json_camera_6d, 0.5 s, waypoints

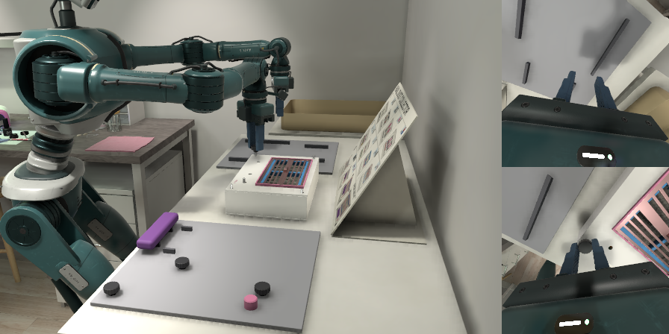R 14 -62 1322, 2 95 32, 60 24 -76, 25. L 96 -186 1579, 1 95 32, -4 -32 95, 37. Base. Camera 462, -2 -95 -32
{"right": {"position": [0.014, -0.062, 1.322], "rotation": [0.798, -0.209, 0.566, 0.603, 0.245, -0.760], "gripper": 0.025}, "left": {"position": [0.096, -0.186, 1.579], "rotation": [-0.999, 0.025, -0.034, -0.041, -0.315, 0.948], "gripper": 0.037}, "base": [0.000, 0.000, 0.000]}

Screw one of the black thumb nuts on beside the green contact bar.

{"right": {"position": [0.014, -0.056, 1.324], "rotation": [0.797, -0.213, 0.565, 0.603, 0.247, -0.758], "gripper": 0.000}, "left": {"position": [0.097, -0.185, 1.579], "rotation": [-0.999, 0.024, -0.033, -0.039, -0.316, 0.948], "gripper": 0.037}, "base": [0.000, 0.000, 0.000]}
